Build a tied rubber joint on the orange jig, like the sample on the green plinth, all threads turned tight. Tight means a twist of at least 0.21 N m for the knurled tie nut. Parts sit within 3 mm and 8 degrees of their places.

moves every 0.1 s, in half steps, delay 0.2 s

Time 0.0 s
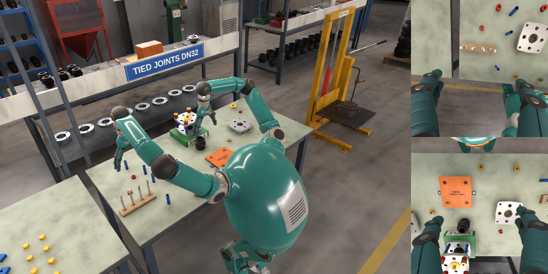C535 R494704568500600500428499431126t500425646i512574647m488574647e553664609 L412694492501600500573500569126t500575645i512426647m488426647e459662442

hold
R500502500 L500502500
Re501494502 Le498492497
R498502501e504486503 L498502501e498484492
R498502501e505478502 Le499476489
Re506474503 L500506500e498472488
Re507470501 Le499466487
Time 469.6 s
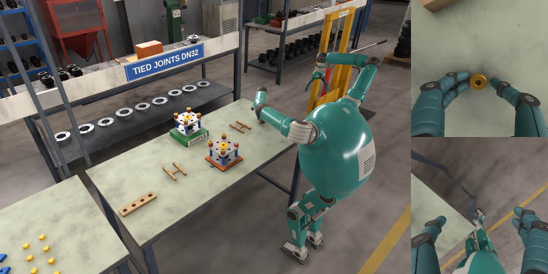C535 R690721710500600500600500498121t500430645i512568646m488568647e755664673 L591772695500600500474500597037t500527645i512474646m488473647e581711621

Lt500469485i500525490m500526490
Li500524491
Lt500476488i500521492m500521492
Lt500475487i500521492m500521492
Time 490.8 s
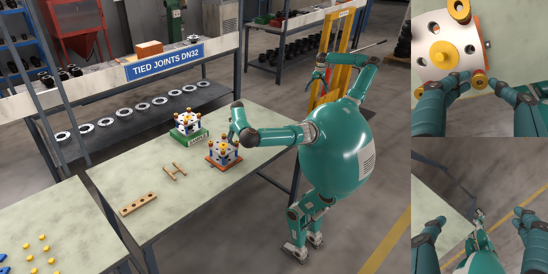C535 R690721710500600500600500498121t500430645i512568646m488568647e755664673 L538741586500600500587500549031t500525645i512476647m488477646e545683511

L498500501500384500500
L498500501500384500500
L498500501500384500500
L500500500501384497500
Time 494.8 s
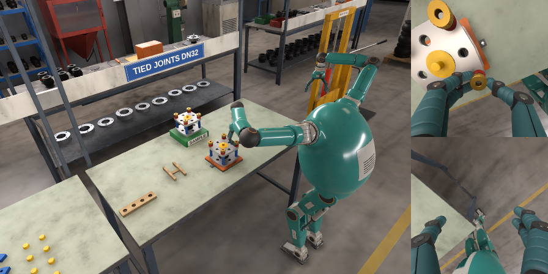C535 R690722710500600500600500498121t500430645i512568646m488568647e755664673 L539742586500600500600500506020t500519645i512482646m488482646e546683511

L498498497500616500500t500484494i500513496
L498498497498616501500i500514495m500512496
L497498499499610503500
L497498499501570502500t500485494i500513495m500511496
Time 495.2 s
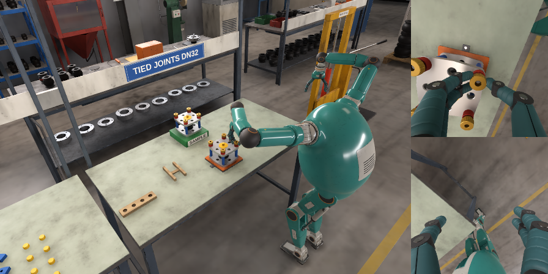C535 R690721710500600500600500498121t500430645i512568646m488568647e755664673 L538742585500600500570500428020t500518645i512481646m488481646e546683511

Lt500486495i500513496
Lt500487495i500512496m500510497
L500498500500500500500
Lt500490497i500509497m500507498
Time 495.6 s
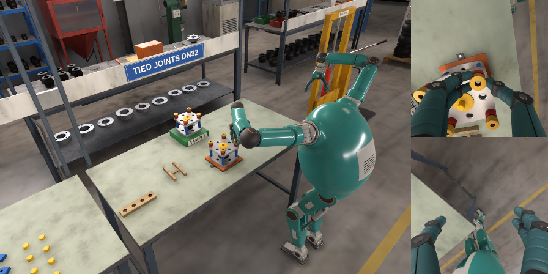C535 R690721710500600500600500498121t500430645i512568646m488568647e755664673 L538742585500600500535500406020t500518645i512481646m488481646e546683511

L500498500500502500500t500497499i500503499m500503499
L499500498500496500500t500501500i500499500m500499500
L500500500500454500500t500502500i500498500m500498500
L500500500499410498500t500503500i500497500m500497500
L501500502499388498500t500503500i500496500m500496500e500494500
L501500502500384500500m500497500
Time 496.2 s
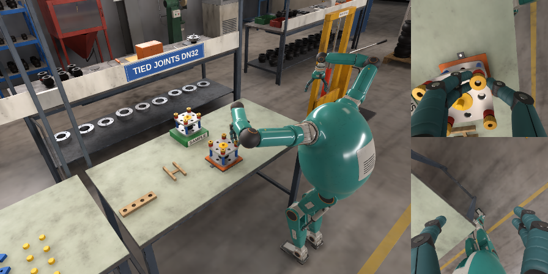C535 R690721710500600500600500498121t500430645i512568646m488568647e755664673 L538742585500600500547500412024t500520645i512479647m488480647e546683511

L501498502500384500500t500502500i500498500
L503502501501384497500
L501500502502384499500t500502500
L498500501500384500500
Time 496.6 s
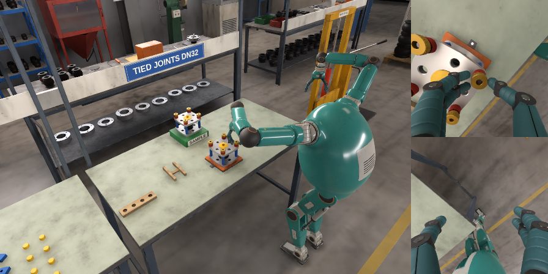C535 R690722710500600500600500498121t500430645i512568646m488568647e755664673 L538742585500600500597500476030t500523645i512476647m488476647e546682511

L498500501499384498500m500499500
L499500503499384498500t500501500
L500500500500384500500
L500500500500384500500
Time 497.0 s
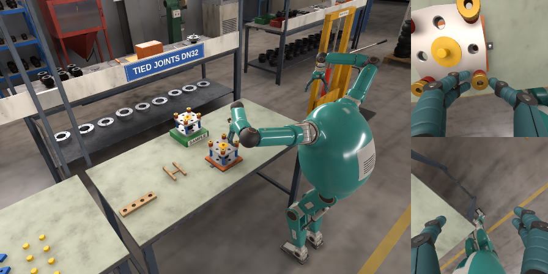C535 R690722710500600500600500498121t500430645i512568646m488568647e755664673 L538742586500600500582500558032t500525645i512475647m488476647e546682511

L498500501500384500500
L498500501499384498500
L498500501499384498500
L498500501500384500500
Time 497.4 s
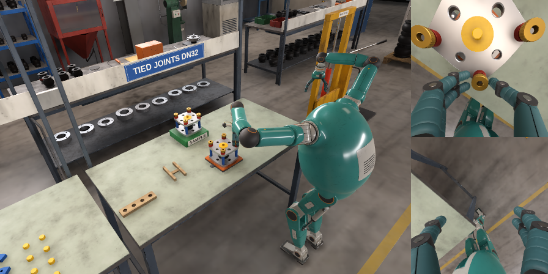C535 R690721710500600500600500498121t500430645i512568646m488568647e755664673 L538742586500600500509500600033t500525645i512475647m488475647e545683512

L499500498500384500500
L499500498500384500500
L499500498502384499500
L499500498502384499500
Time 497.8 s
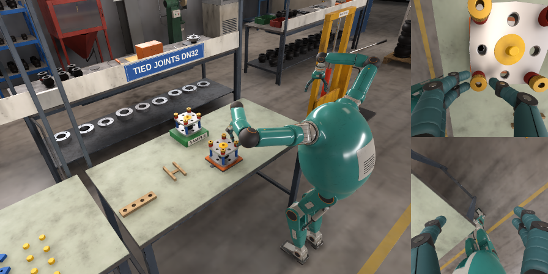C535 R690721710500600500600500498121t500430645i512568646m488568647e755664673 L538742586500600500430500572033t500525645i512475647m488475647e545683512

L501500497499384498500e503492498
L501500497499384498500
L500498500500384500500
L499500498499384498500t500496500i500505500m500504500
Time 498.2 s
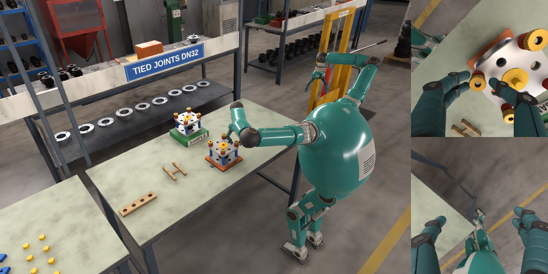C535 R690721710500600500600500498121t500430645i512568646m488568647e755664673 L538742585500600500400500494033t500525645i512475647m488475647e546682511

L502500499499384498500t500492500i500507500m500507500
L502500499500392500500t500491497i500507498m500507498
L502500499500430500500t500481492i500515494m500515494
L499500498500478500500t500473485i500523490m500523490
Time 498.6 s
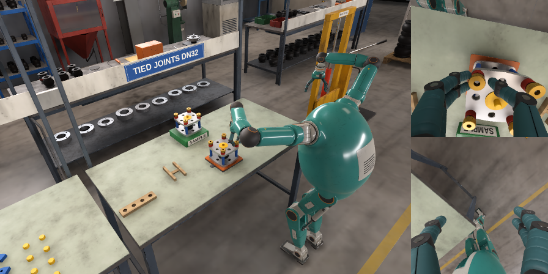C535 R690721710500600500600500498121t500430645i512568646m488568647e755665673 L538742585500600500440500420027t500522645i512478647m488478647e546682511

L497498499500536500500t500471484i500524489m500524489
L498498501500582500500t500471484i500526489m500525490
L498498501500602500500
L498498501501606502500
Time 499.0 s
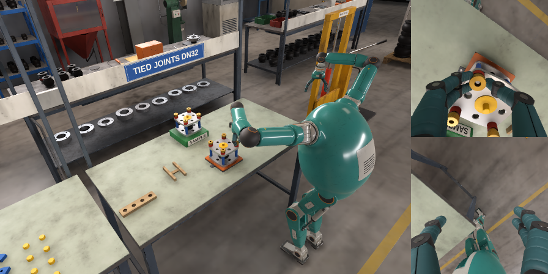C535 R690721710500600500600500498121t500430645i512568646m488568647e755665673 L538742585500600500456500410019t500517643i512481646m488481645e546682511

L500498500501606502500m500525489
L500498500501606502500
L500498500498606501500
L500498500498608501500
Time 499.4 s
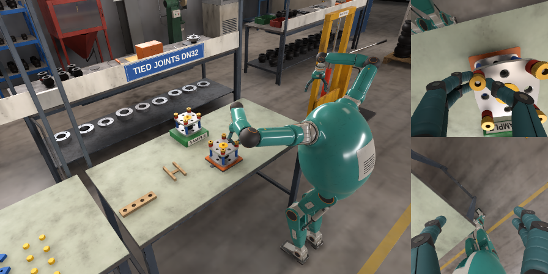C535 R690721710500600500600500498121t500430645i512568646m488568647e755665673 L538742585500600500406500466019t500517643i512481646m488481646e546682511

L500498500501608502500
L500498500501606502500
L502498499501606502500e501496502
L502498499501606502500
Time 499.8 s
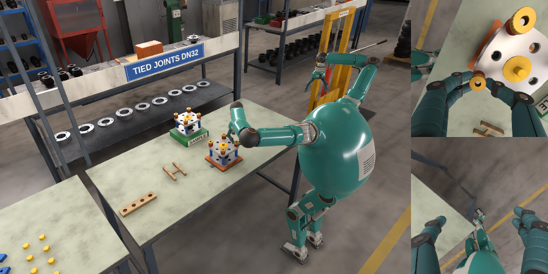C535 R690722710500600500600500498121t500430645i512568646m488568647e755665673 L538742586500600500410500544019t500517643i512482646m488482646e545683511

L502498499501606502500
L501498497499606503500
L501498497499608503500
L501498497500600500500
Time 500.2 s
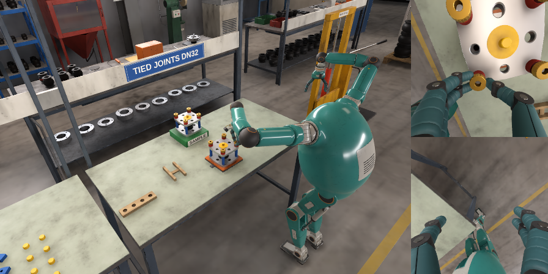C535 R690722710500600500600500498121t500430645i512568646m488568647e755664673 L538742586500600500467500594018t500517643i512482646m488482646e545683512

L501498497500562500500
L499498498500522500500
hold
hold
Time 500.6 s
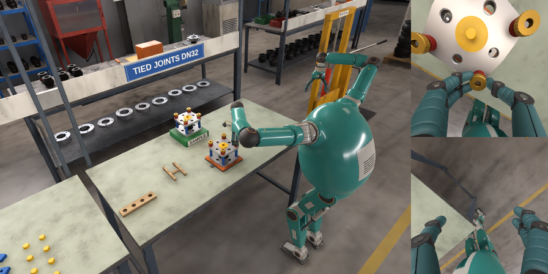C535 R690722710500600500600500498121t500430645i512568646m488568647e755664673 L538742586500600500532500595018t500518644i512482646m488482646e545683512

L498498497501514502500
L498498497501530502500
L499498498500534500500
L499498498500534500500
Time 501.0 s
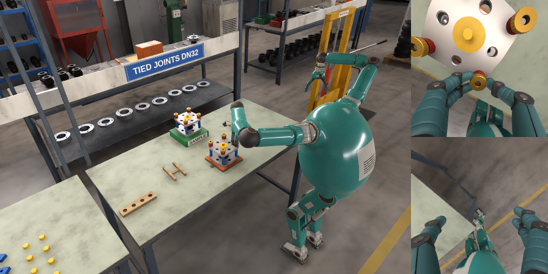C535 R690722710500600500600500498121t500430645i512568646m488568647e755664673 L538742586500600500537500593018t500518644i512482646m488482646e545683512

L498498497500534500500
L498498497500534500500
L498498497500536500500
L498498497501534502500
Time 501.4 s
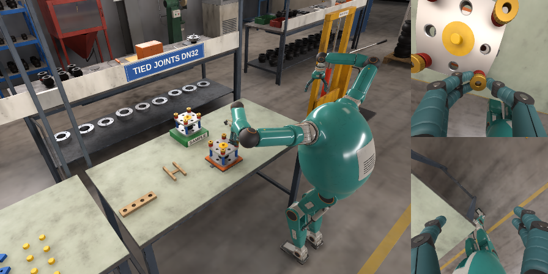C535 R690722710500600500600500498121t500430645i512568646m488568647e755664673 L538742586500600500560500580018t500518644i512482646m488482645e545683512

L498498497501520502500
L498498497500506500500
hold
hold
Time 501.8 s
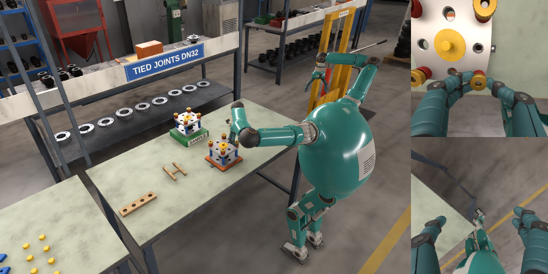C535 R690722710500600500600500498121t500430645i512568646m488568647e755664673 L539742586500600500576500565018t500518644i512482646m488483645e545683511

L499498498500514500500
L498498497500528500500
L498498497500534500500
L498498497500534500500e503490498
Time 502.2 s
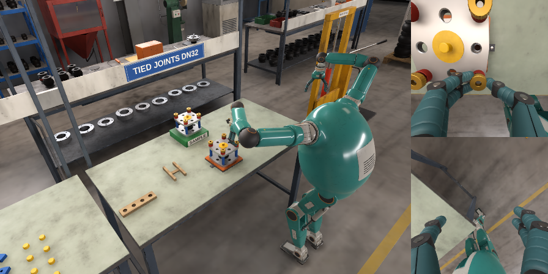C535 R690722710500600500600500498121t500430645i512568646m488568647e755664673 L539742586500600500581500559018t500518644i512482646m488483645e545683512

L498498497500536500500
L498498497501536502500
L498498497501536502500
L498498497500532500500
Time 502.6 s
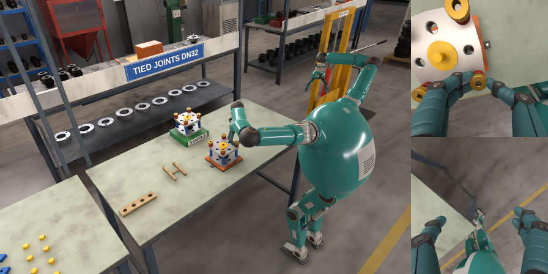C535 R690721710500600500600500498121t500430645i512568646m488568647e755664673 L539742586500600500593500536018t500518644i512482646m488483645e546682511

L496498497500520500500
L496498497500508500500
hold
hold
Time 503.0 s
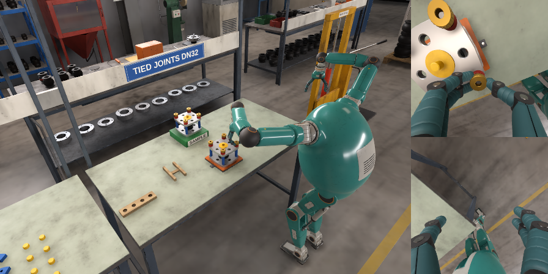C535 R690722710500600500600500498121t500430645i512568646m488568647e755664673 L539742586500600500598500518018t500518644i512482646m488483645e546682511

L498498497500508500500
L498498497500516500500
L498498497500518500500
L496498497500518500500
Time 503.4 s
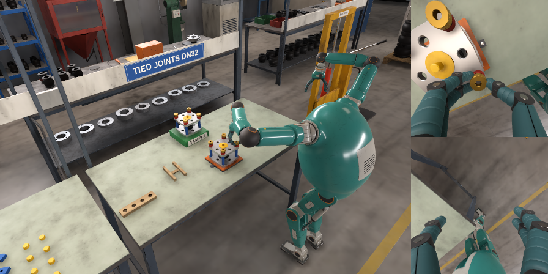C535 R690722710500600500600500498121t500430645i512568646m488568647e755664673 L539742586500600500599500514018t500518644i512482646m488483645e546682511

L496498497500520500500
L498498497500520500500i500525488m500522490
L498498497500520500500
L496498497500518500500
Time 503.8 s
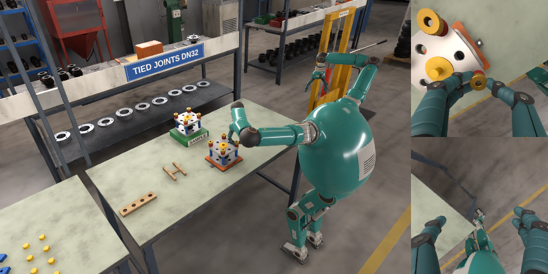C535 R690722710500600500600500498121t500430645i512568646m488568647e755664673 L539742586500600500600500500018t500518644i512482646m488483645e546682511

hold
L497498499501504502500
hold
L497498499500502500500
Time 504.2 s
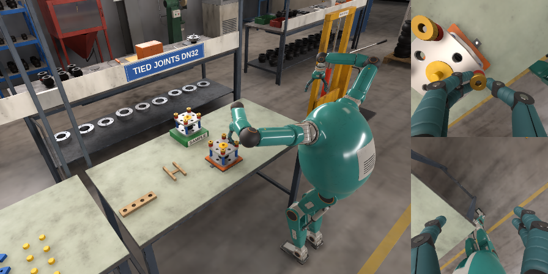C535 R690722710500600500600500498121t500430645i512568646m488568647e755664673 L539742586500600500600500491018t500518644i512482646m488483645e546682511

hold
hold
L496498497500508500500
L496498497500516500500
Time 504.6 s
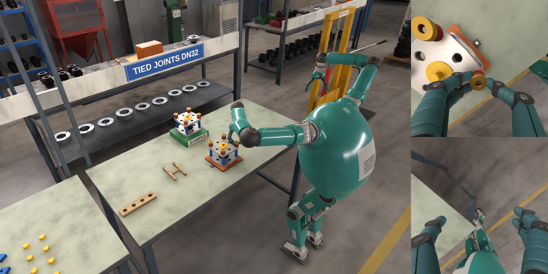C535 R690721710500600500600500498121t500430645i512568646m488568647e755664673 L539742586500600500600500491018t500518644i512482646m488483645e546682511

L497498499501520502500
L497498499501520502500
L496498497500520500500
L496498497500520500500
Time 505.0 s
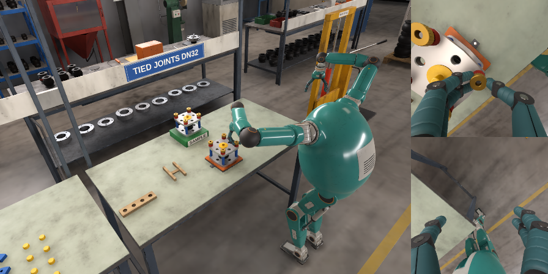C535 R690721710500600500600500498121t500430645i512568646m488568647e755664673 L539742586500600500598500480018t500518644i512482646m488483645e546682511

L496498497498520501500
L496498497498520501500
L497498499500514500500
hold
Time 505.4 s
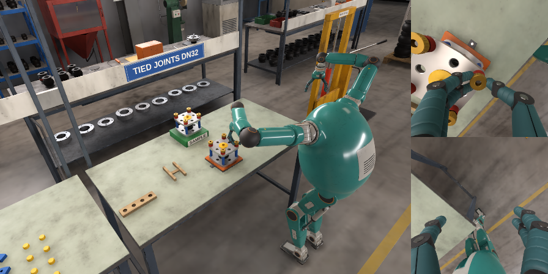C535 R690721710500600500600500498121t500430645i512568646m488568647e755664673 L539742585500600499594500467018t500518644i512482646m488483645e546682511

hold
L498498501501508502500i500527487m500520491
L498498501501516502500
L498498501500518500500
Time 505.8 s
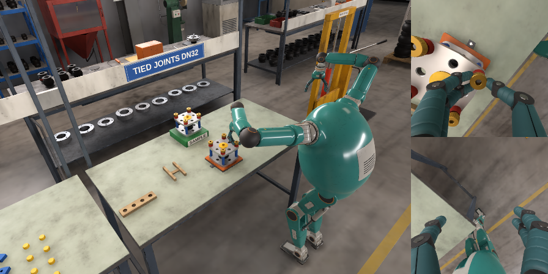C535 R690721710500600500600500498121t500430645i512568646m488568647e755664673 L539742585500600500593500462018t500518644i512481646m488484645e546682511

L498498501500518500500
L501498502500520500500
L501498502500520500500
L501498502500520500500
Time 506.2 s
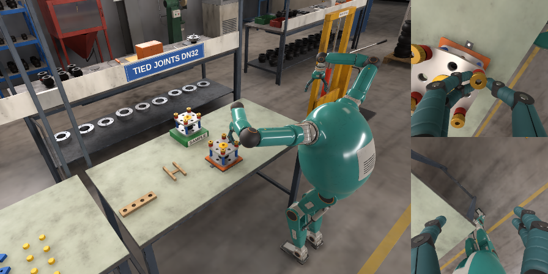C535 R690721710500600500600500498121t500430645i512568646m488568647e755664673 L538742585500600500587500451018t500518644i512481646m488485645e546682511

L501498502500518500500
L501498502502512499500
L502498503502506499500i500529486m500517492
hold
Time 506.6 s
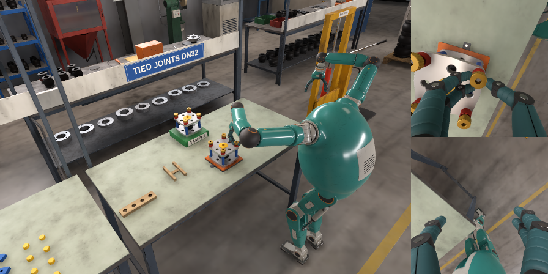C535 R690721710500600500600500498121t500430645i512568646m488568647e755664673 L538742585500600500580500440017t500517644i512480646m488487645e546682511

hold
Lt500485494i500516495m500508497
Lt500499500i500501500m500501500
Lt500501500i500499500m500499500
Lt500502500i500498500m500498500
Lt500502499i500497499m500497499
hold
